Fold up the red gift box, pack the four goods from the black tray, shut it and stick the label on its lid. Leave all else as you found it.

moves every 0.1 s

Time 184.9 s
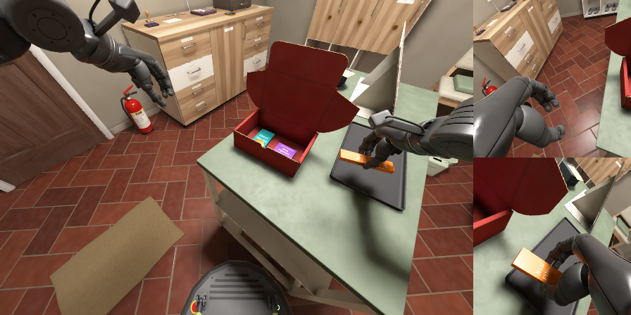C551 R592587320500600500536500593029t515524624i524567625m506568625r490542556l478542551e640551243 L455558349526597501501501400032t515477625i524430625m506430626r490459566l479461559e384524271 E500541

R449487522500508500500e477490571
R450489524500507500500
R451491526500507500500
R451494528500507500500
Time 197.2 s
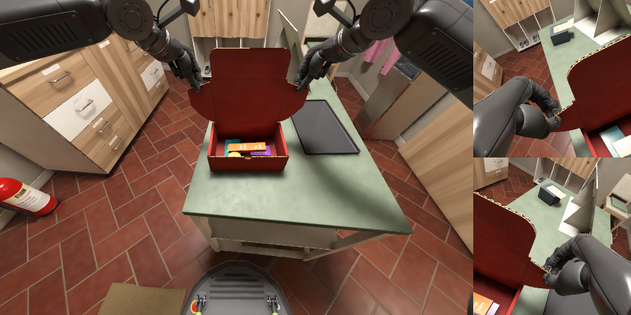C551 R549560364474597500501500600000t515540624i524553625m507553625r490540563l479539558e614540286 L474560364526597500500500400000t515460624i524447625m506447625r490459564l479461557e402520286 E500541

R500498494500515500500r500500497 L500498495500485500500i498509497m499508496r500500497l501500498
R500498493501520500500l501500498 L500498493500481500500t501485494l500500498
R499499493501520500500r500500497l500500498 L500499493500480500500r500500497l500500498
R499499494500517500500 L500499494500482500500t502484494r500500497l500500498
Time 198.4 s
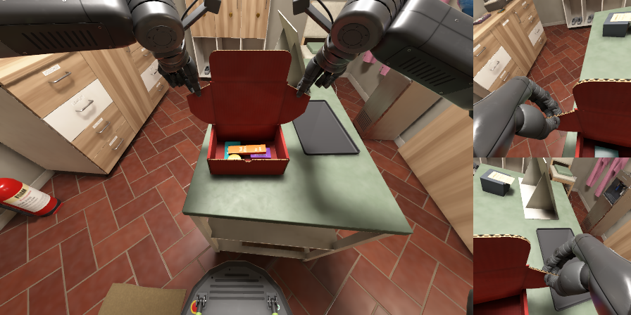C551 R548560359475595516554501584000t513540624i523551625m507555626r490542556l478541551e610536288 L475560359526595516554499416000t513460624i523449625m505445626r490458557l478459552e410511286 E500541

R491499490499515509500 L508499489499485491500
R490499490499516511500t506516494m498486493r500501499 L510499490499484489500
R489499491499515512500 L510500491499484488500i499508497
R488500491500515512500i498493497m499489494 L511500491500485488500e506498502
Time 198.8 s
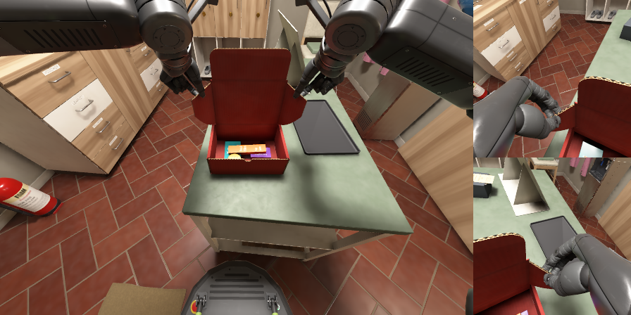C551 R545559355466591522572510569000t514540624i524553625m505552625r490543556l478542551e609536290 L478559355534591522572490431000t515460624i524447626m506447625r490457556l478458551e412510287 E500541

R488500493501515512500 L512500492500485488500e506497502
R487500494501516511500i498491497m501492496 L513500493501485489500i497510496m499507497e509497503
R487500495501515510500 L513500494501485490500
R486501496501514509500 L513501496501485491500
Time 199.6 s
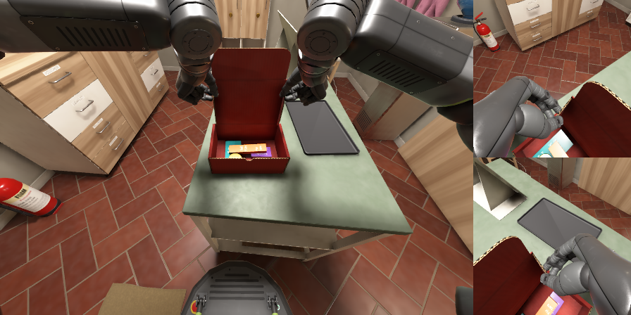C551 R537560354460582541590528533002t519538625i523557627m507552625r490543556l478542551e601535295 L486560354540582541590472467001t519462625i524443627m506448625r490457556l478458551e421508290 E500541

R487500500499507503500t497515495i499491497m499494497e488492505 L512500501499493497500t499487495i498510496m500504498
R493500499500499502500t499505499i500496499m499498499e498496500 L507500499500501498500t499495499i499504499m500502499
R497500499500492500500t500499500i500499500m500500499 L501501498500508499500t499501500i500501500m500500499
R502501498500488499500t499498500i499499500m500501500 L497501497500511501500t499502500i500501500m500499500
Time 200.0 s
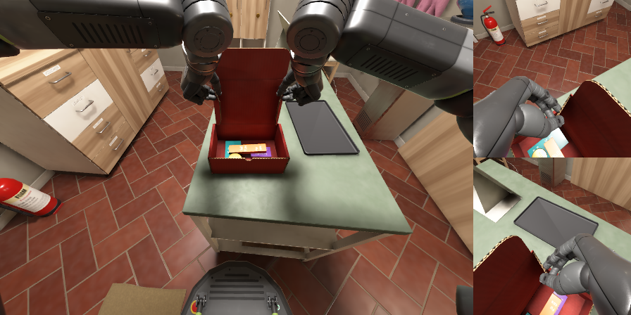C551 R535560354461581543591529529003t521537625i524559627m506552625r490543556l478542551e599532295 L487559354540581542591471470003t520462625i524441627m506448625r490457556l478458551e422508291 E500541

R504499498500488499500t499500499i500498499m501500500 L494500498500512502500t498500499i500503499m499500500
R505492498499488498500t499500499i500498499m500501500 L494493498499512502500t499500499i500502499m500499500
R505484499499488497500t499497500i500502499m500504500 L494484499499512503500t499503500i499498499m500496500
R506477499500488497500t497491500i500509499m500511500r500499504l501498502 L494477499500511503500t498509500i500492498m500489500r500500503l501502502
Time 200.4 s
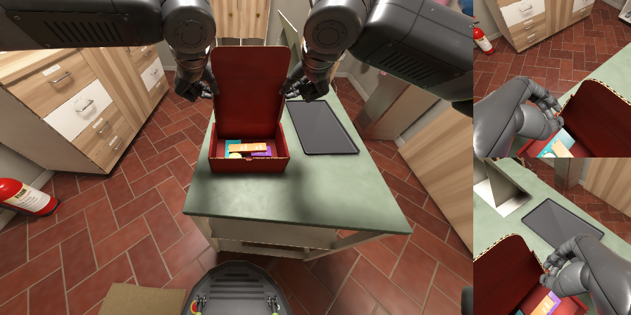C551 R537557353457583536586526543006t520536625i524561627m507554625r490543556l478542551e603532292 L485557353543583535586473457006t519464624i524440627m506446624r490457556l478458551e417508288 E500541

R506477498500490497500t497489500i500513499m500514501l501498503 L493477499500510503500t497511500i500486499m500487501r500501504l500501503
R504485499500494498500t497493499i500508498r500498507l501498506 L495485499500507502500t497508500i500492499m500490501r500502507l501502506e495496494
R502493500500497499500t498497499i500501499m499505500r500499504 Li500498500l500500504
R500499500t498500500 Li500503500r500500504l500501502
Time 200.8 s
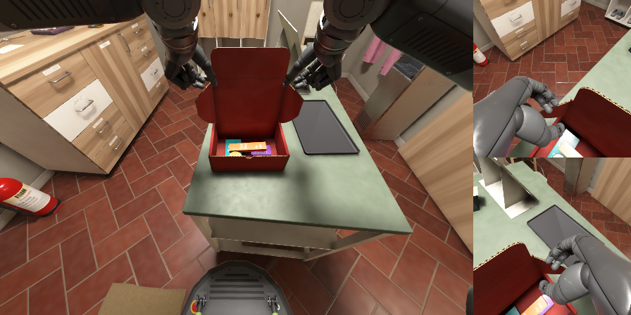C551 R539551353456584531583524551027t517526624i524570625m507567626r490541561l479539555e605531291 L484551353544584531582476448027t516474624i524429626m506434625r490459561l479460555e415506286 E500541

R500499499i500497500r500500502l500500502 L500499499t499500500i500503500r500500502l500500502
Rr500500502l500500502 Lr500500502
Ri500499500r500500502
R499497499500499499500r500500502 L499499499501501500500t500502500i500498500m501497500r500500502l500500501
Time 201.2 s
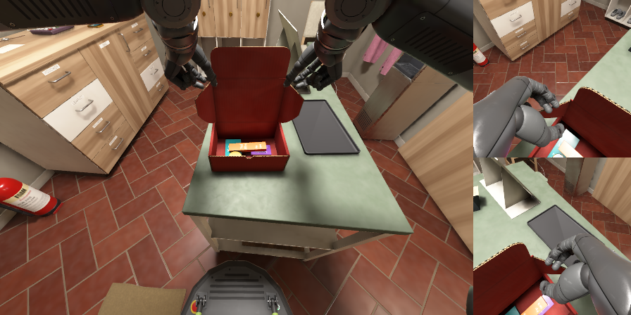C551 R539551353456584531582524551026t515526625i524567625m506567625r490541564l479539559e605530291 L484551353544584531582476448026t515474625i524433626m506433625r490459565l478460558e415506286 E500541

R499489500501494496500l500500501 L499497500503507502500t500508500i500492500m501491500
R497480500503488493500 L498496500506513504500t500513500i500487500m500486500
R495474501503485491500e496485497 L497494499508517504500t500517500i500483500m500483500l501500501
R493473502503485490500 L496494499508518504500t500518500i500482500m500483500
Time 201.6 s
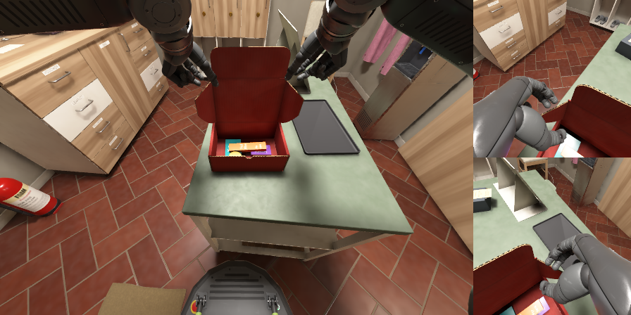C551 R538545354459587528576516563026t515527625i524567625m506567625r490541566l478539559e604527290 L483550353545584530574483435051t515486625i524420626m506420626r490459566l478460559e411507284 E500541

R491474503503484490500 L497494500508519505500t500518500i500482500m500482500l501501501
R488477504503484490500 L497496501508519505500t500515500i500486500m500486500
R487478506503484490500 L498495502508519505500
R485479507504485490500 L497495502508518504500
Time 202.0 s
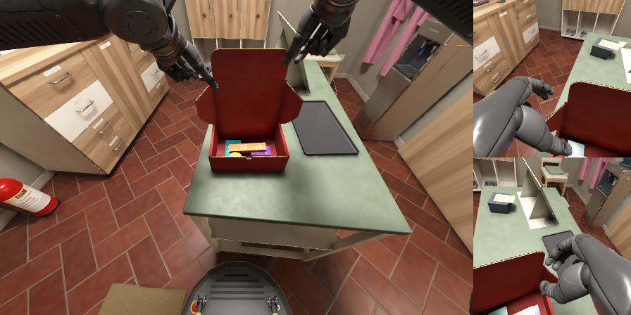C551 R534536356466591523562503579026t515527625i524567625m506567625r490541566l478539560e600522291 L482549354547584527555496417090t515506625i524401626m506401626r490459566l479461560e404511282 E500541

R483481507504485491500 L498495502508518504500
R481482507504484491500 L498495502508518504500e486509494
R480485508503484490500 L498496502508518505500e487508494
R479487509503485490500 L498496503508518505500e488509495
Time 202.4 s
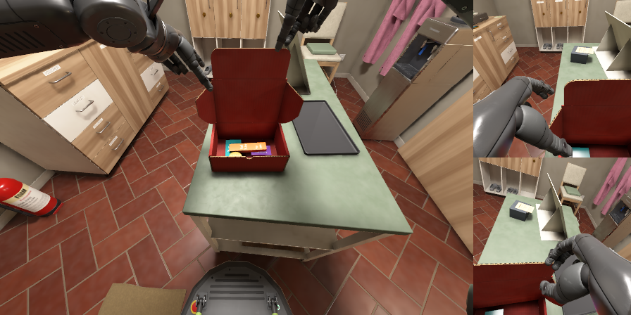C551 R528529359474594520543492590026t515527625i524567625m506567625r490541566l478539560e593519293 L481547355548584524532508406091t515506625i524400626m506401626r490459566l479461560e398514280 E500541

R478489509503485490500 L499496504509518505500
R478492509503484491500 L499497504508518504500
R477495509503484491500 L500497504508518504500
R478499509504484491500e483498506 L500497504508518504500
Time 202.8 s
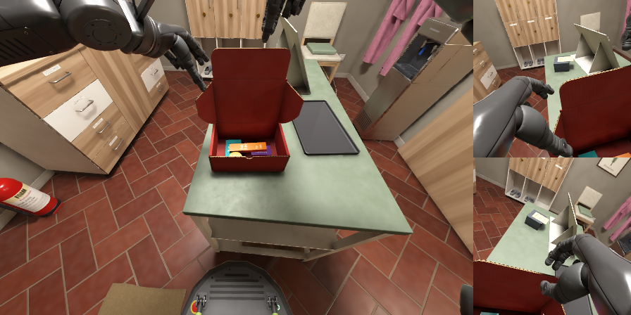C551 R520526363482597519523485596026t515527625i524567625m506567625r490541566l478539560e586516295 L481546357548585521510519402091t515506625i524400626m506401626r490459566l479461560e394519279 E500541

R480505508504485490500e487501505 L500498504508518504500
R484510507503486491500t500503500i500498500m500498500e491504505 L500498504508519505500
R490515503502490494500t500504499i500499500m500499500e498507504 L500499504508519505500
R497518500t500509498i500497499m500497499r500500499l501500499 L501500504508518505500
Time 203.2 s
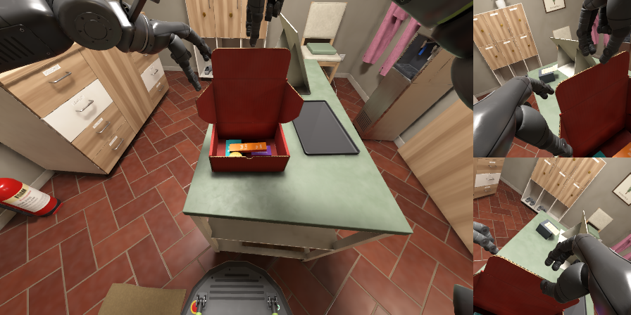C551 R512529366491598520501480598023t515528625i524566625m506566625r490541566l478539560e582517297 L481546359548586518483530406091t515506625i524400626m506401626r490459566l479461560e392524279 E500541

R501519498t500501500i500499500m500501500r500500501l501500500 L501500504508518505500
R502517498t500505499i500498500m500498500r500500499l500500499 L501500504508517504500
R501510498t501509497i499495499m500495498r500500497l500500498 L501500502506511502500
R501503499t500499500i500501500m500501500r500500501l500500501 L501500500503505501500
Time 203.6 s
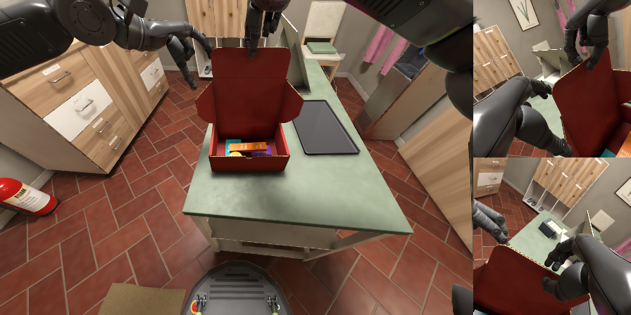C551 R512536366491597521499479598017t515533624i524564625m506565625r490541565l479539559e584520298 L481546361547587516459537417091t515506625i524400626m506401626r490459566l479461560e391529281 E500541

Rt500502500i500499500m500499500r500500501l501500500 L501498498
Rt499492502i501502501m500502502r500500502l500500502
hold
hold
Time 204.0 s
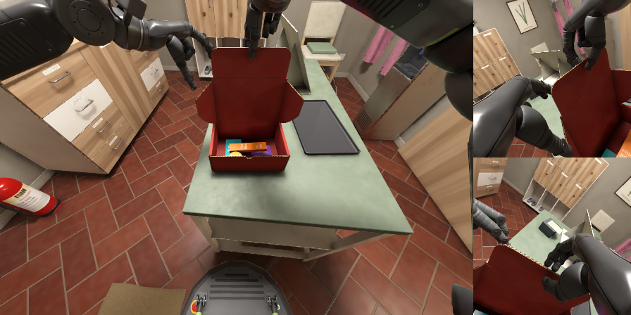C551 R512537366491597521499479598015t515533624i524564625m506564625r490540566l479539559e584520298 L481546361547587517457538418091t515506625i524400626m506401626r490459566l479461560e391529281 E500541

hold
R502499499 L502500499
hold
hold
